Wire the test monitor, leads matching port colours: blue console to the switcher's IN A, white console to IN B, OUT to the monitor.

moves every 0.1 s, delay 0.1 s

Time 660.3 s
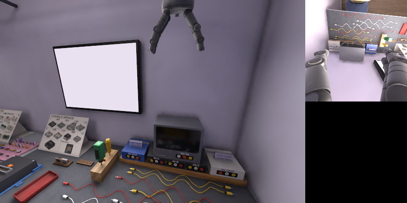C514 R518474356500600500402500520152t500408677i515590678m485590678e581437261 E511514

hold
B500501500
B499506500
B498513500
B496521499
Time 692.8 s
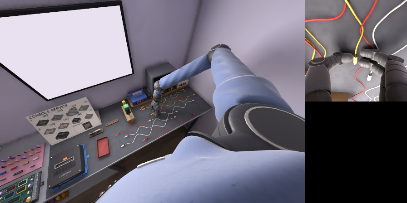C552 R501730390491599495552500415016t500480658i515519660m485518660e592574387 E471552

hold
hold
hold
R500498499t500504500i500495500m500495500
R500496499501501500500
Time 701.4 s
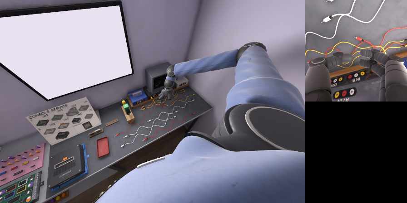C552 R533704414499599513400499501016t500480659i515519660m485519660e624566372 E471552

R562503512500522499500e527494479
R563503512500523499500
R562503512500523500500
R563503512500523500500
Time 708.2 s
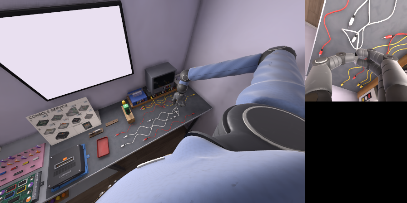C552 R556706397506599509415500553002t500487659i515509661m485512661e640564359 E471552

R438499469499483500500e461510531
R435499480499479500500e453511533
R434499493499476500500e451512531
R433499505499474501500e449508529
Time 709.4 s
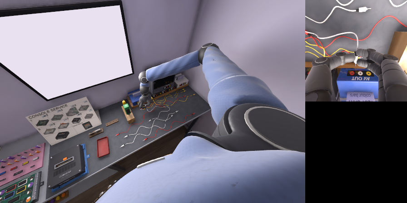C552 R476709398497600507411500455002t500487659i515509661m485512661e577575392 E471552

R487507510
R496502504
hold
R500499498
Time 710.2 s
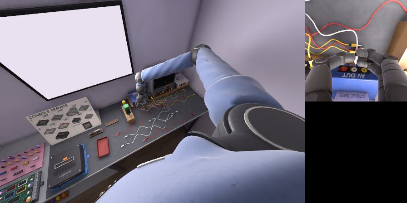C552 R469714403496600507413500451002t500487659i515509661m485512661e569576393 E471552

hold
R499498501500501500500
R498498504500502500500
R497498505500502499500
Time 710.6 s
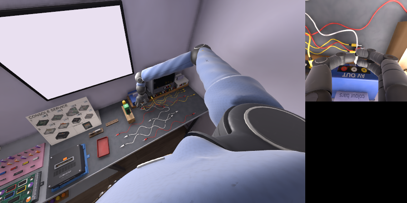C552 R469713404496600507413500451002t500487659i515509661m485512661e569576393 E471552

R497498505500502499500
R497499505
R498500504
R498499503
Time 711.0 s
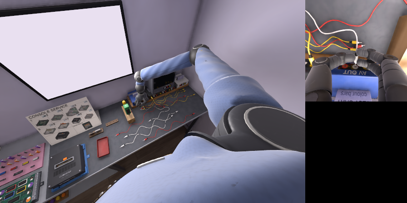C552 R468714406497600507412500453002t500487659i515509661m485512661e568576394 E471552

R498499503
R497498506
R496498508
R495498509
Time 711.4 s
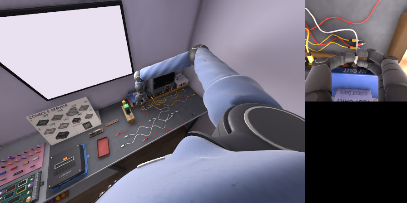C552 R467714408497600507412500453002t500487659i515510661m485513661e566577394 E471552

R495497509
R495497508
hold
hold
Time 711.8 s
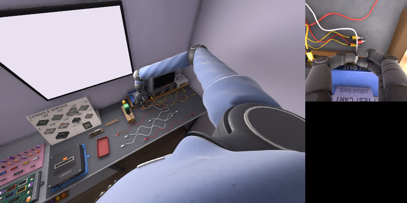C552 R466714411497600507412500453002t500487659i515510662m485513662e565577395 E471552

R500497499
R502497495
Rt500518487m500482489
R502497495
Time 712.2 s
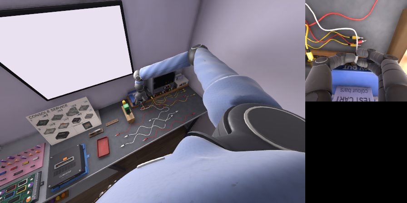C552 R467714410496600507412500453002t500487659i515510662m485513662e566577394 E471552

hold
hold
R501498496t500518488
R501498497501500501500t500513491i500489492m500488492
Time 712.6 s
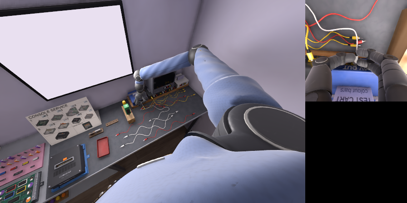C552 R467713409497600507412500453002t500487659i515510662m485513662e566577393 E471552

R501498497500500500500t500502497i500500496m500498496
Rt500494499i500508498m500505498
Rt500492500i500509499m500506499
Ri500509501m500507500
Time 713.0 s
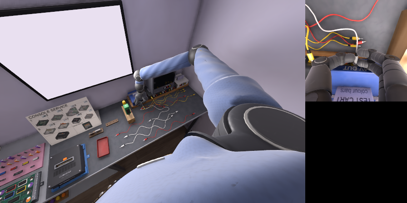C552 R467713409497600507412500453006t500485658i515513659m485514660e566577394 E471552

Ri500504500m500503500
Rt500499500i500501500
hold
Rt500501500
R500495498
R500489497
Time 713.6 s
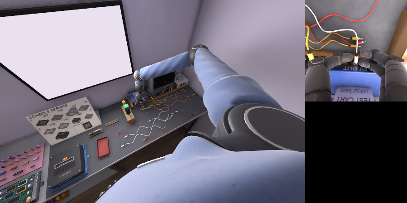C552 R467713409497600507412500453017t500479659i515519660m485519660e566577394 E471552

R503483492500498500500
R508478484500495500500
R515478473500490500500e520488498
R521483461500483500500e525487497
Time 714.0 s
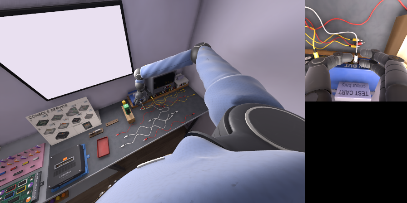C552 R469707406496600507413500450016t500480659i515519660m485519660e570574394 E471552

R522489459499477500500
R520492464499472500500
R516495471499471500500
R514497476499470500500e518494496
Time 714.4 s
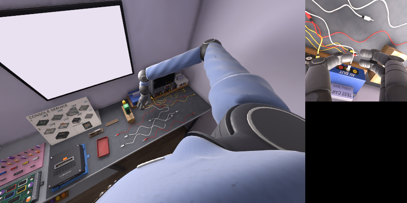C552 R477702390494600506434500425016t500480659i515519660m485519660e581569392 E471552

R512497479499470501500e515493496
R512497480500470501500
R512497480500470501500
R513497480499470500500
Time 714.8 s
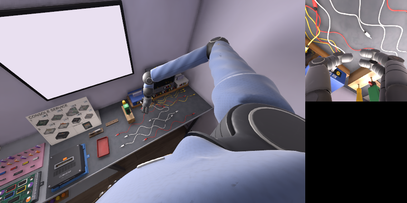C552 R483701381491600502474500403016t500480659i515519660m485519660e588566390 E471552

R512499481499470500500
R511501481500470500500e509498497
R510513483500472500500e506503498
R508531486500475501500e500513498
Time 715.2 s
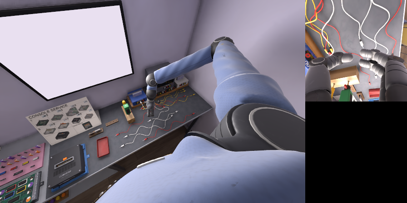C552 R489701373491600498520500402016t500480659i515519660m485519660e592565389 E471552

R505542490500481501500e495520499
R503541495500488500500
R501534497500493500500
R500524498500496500500
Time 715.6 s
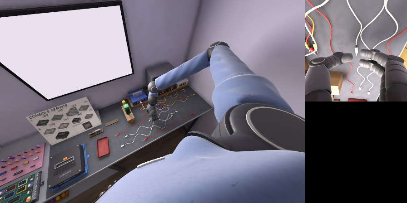C552 R491717369491600495548500412016t500480659i515519660m485519660e589572389 E471552

R500514498
R500505499
hold
hold
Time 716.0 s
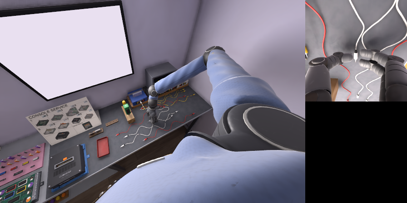C552 R491725369492600494551499414016t500480659i515519660m485519660e587577389 E471552

hold
R499500498500499501500
R499502498500497501500
R499504498501497500500
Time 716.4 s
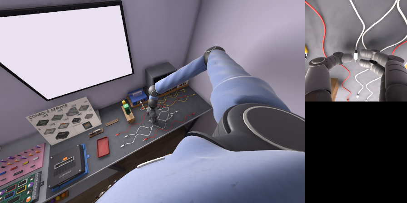C552 R491726369491599494552500414016t500480659i515519660m485519660e588577389 E471552

R499504498501497500500
R499505499500497501500
R500506499
R500505499
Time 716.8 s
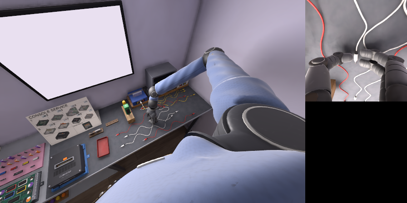C552 R491728369491599494556500417016t500480659i515519660m485519660e587579389 E471552

R500503499
R499501499
hold
R500499498
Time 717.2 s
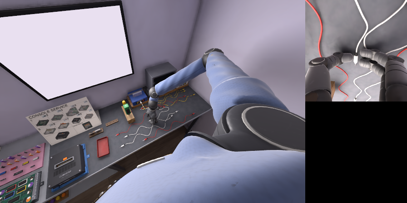C552 R491730369490599494556500417016t500480659i515519660m485519660e587580388 E471552

hold
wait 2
R500498499t500505500i500495500m500495500
R500498499501501500500
R500498499501502500500i500495500m500495500
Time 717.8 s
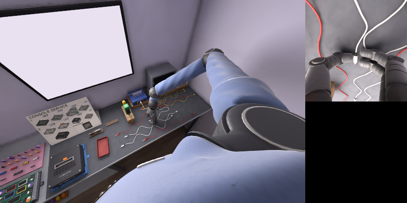C552 R491730368490599494556501417015t500481659i515518660m485518660e587580388 E471552

R499498499500502500500t500504500i500495500m500495500
R499498499i500495500m500495500
R500499499500501500500t500504500i500495500m500495500
R500499499t500499499i500495500m500500499
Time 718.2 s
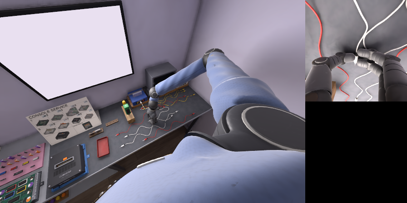C552 R491730369490599495554501416004t500486659i515512660m485513660e587580388 E471552

Rt500506496i500496498m500494497
Rt500512491i500491494m500489493
Rt500518488i500488491m500485491
R499498499
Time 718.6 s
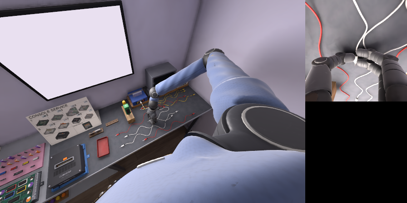C552 R491730369490599495553501415002t500486659i515510661m485512660e587580388 E471552

R500492499500501500500t500518488i500487491m500484491
R500485500500502500500e503490501
R501475499500504500500
R502466494499507499500
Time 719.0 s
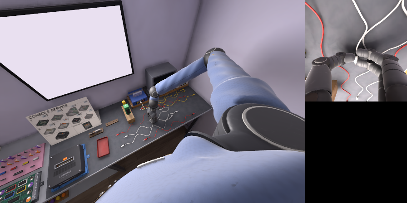C552 R491727369490599495552501414002t500486659i515510660m485512660e588578388 E471552

R507466476498512499500
R510472456498516500500
R513481441498517500500e516503493
R514490437498517500500e511507494
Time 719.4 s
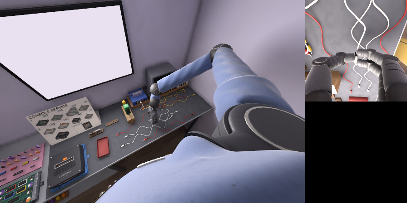C552 R494713359489599495536499407002t500486659i515510660m485512660e595573386 E471552

R518493441497521500500e516510491
R525493452496524500500e528509485
R533492488496525500500e547495478
R538491524496525500500e560482471
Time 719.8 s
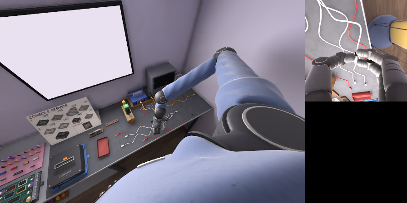C552 R502710336487599495506496400002t500486659i515510660m485512660e602577383 E471552

R538491546496524500500e560476469
R534491554496523500500
R522493560497523500500
R510495563497524499500
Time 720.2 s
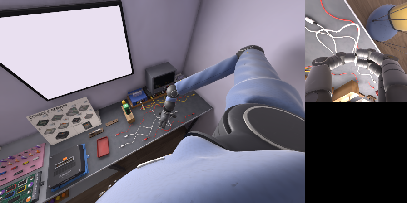C552 R517707352485599494470490405002t500486659i515510660m485512660e624568371 E471552

R495497564497524499500e497494503
R483499563498522500500e484496512
R477500563499522500500e476501516
R476500562498522499500e474504517
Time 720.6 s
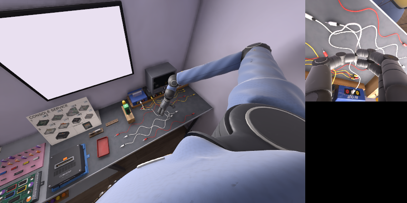C552 R517706380483598495439485422002t500486659i515510660m485512660e625566372 E471552

R478501560498520500500e472503517
R480505558499519500500
R485509552500515500500
R490513542500510500500
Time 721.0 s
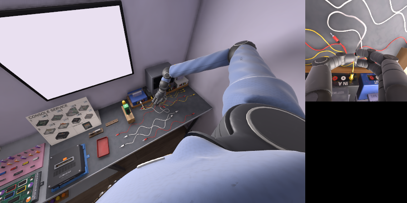C552 R508708407482598496418483445002t500486659i515510660m485512660e613567379 E471552

R494512531501506500500
R497510520501504500500i500486490
R499505510
hold
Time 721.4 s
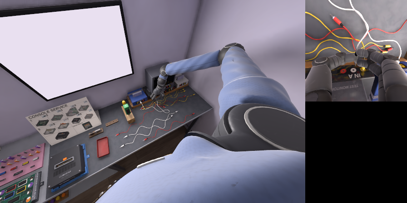C552 R505713422481598497412482455002t500486659i515510660m485512660e605571382 E471552

hold
hold
R499499500502500500500
R498498503
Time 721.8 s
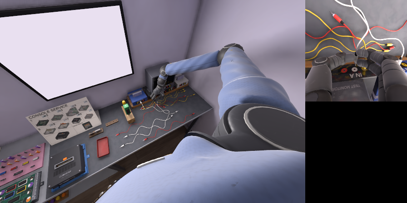C552 R505714423481598498412482455002t500486659i515510660m485512660e605571382 E471552

R498498504502499501500e498499501
R498498503503499501500
R498498503
R497499503
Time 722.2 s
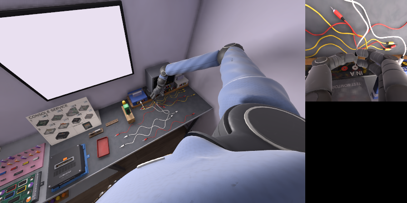C552 R505714425481598501413483454002t500486659i515510660m485512660e605571382 E471552

R497500504
R497499504
R496498505
R494497508
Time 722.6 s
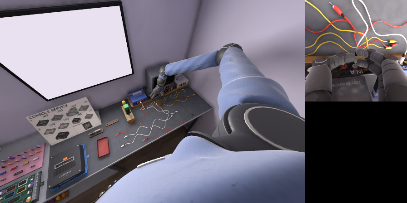C552 R504714427481598501413483454002t500486659i515510660m485512660e604571383 E471552

R494497509
R494497509
R494497508
R496498505
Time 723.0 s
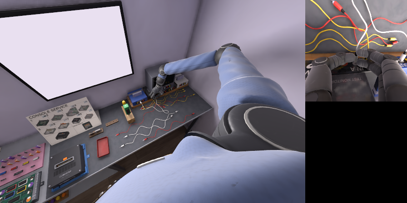C552 R502714430481598501413483454002t500486659i515509660m485512661e601572384 E471552

hold
hold
R499497500
R501497496
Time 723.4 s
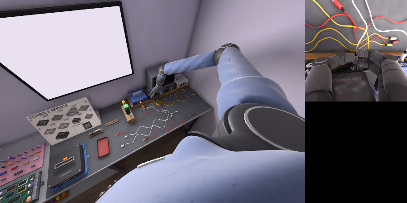C552 R502714430480598501413483454002t500486659i515510660m485512660e601572385 E471552

R501498495
hold
hold
R500498496t500509494i500492495m500492496
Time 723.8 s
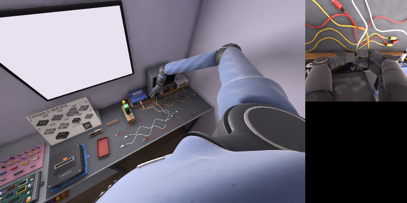C552 R503714429480598502413483454002t500486659i515509660m485512661e603571383 E471552

R500498497500500500500t500499500i500499500m500499500
Rt500498500i500502500m500501500
R500497497t500497500i500503500m500503500
Rt500496500i500505500m500505500
Rt500494500i500508500m500506500
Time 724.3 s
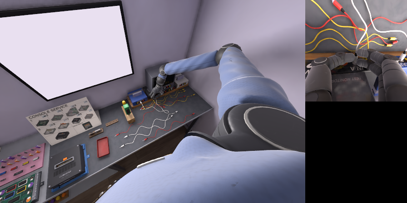C552 R503714429480598502413483454005t500485659i515511660m485513661e603571383 E471552

Rt500496500
hold
R500498498t500500499
R502492497m500500499
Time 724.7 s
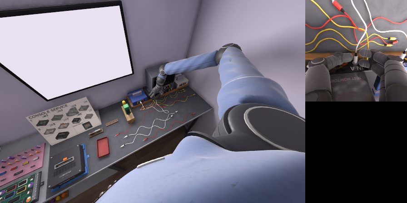C552 R503714429480598502413483454016t500480659i515518660m485518661e603571383 E471552

R505485495500501500500
R512479489499504499500e514490495
R521477481499508499500e524486490
R534481473500514498500
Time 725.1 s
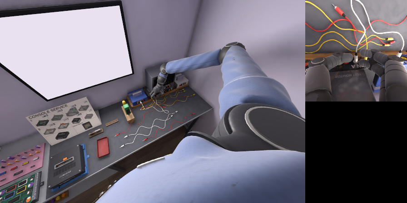C552 R506708427481598502412483456016t500480658i515518660m485518660e607568382 E471552

R547487472500520497500
R555495487499525497500
R560501506498529497500
R561505520498530496500e524498483
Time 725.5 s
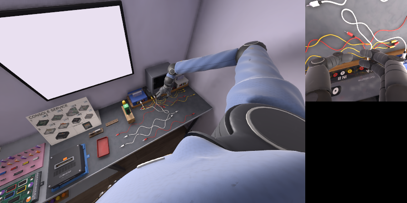C552 R524703418485599506402486483016t500480658i515518660m485518660e624565372 E471552

R559506525499529496500e516498488
R558505527499529496500e513499490
R559504526499528496500e510500492
R559504526499529496500
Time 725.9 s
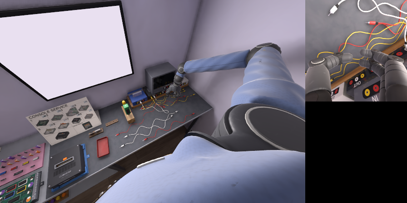C552 R551706428493599509404491528016t500480658i515518660m485518660e633564365 E471552

R559505527500529496500
R557509526500529495500
R552514524500527495500e492507506
R537524517500522496500
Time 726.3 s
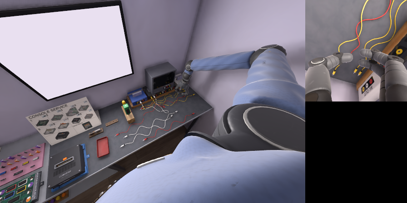C552 R577709441502600508425497567016t500480658i515518660m485518660e635565363 E471552

R520531510500517497500
R508530503500511498500
R501521500501505498500
R500509498501502499500
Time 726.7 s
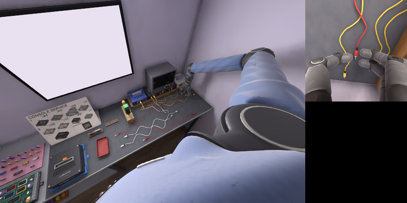C552 R589722446507600504446500584016t500480658i515518660m485518660e630570366 E471552

R499501498
hold
hold
hold
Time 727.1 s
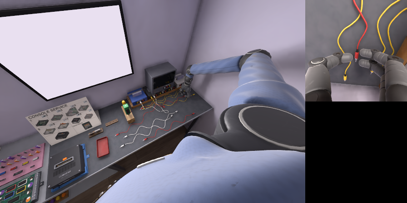C552 R589725446508600505448500585016t500480658i515518660m485518660e629572367 E471552

hold
R498501499500501500500
R498504500501502500500
R498506500501503499500
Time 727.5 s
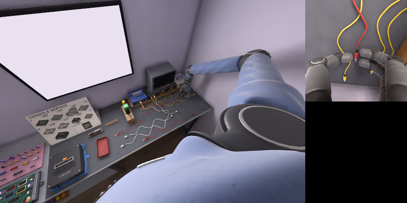C552 R589725446508600505448500585016t500480658i515518660m485518660e628572367 E471552

R499506500500503499500
R499506500500502500500
R500505499
R500504498
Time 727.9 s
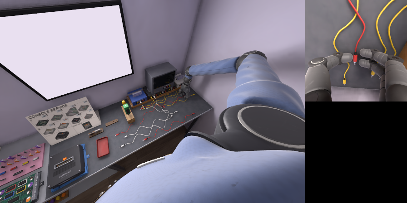C552 R588729446509599505451500587016t500480658i515518660m485518660e626574368 E471552

R499502499
hold
hold
hold
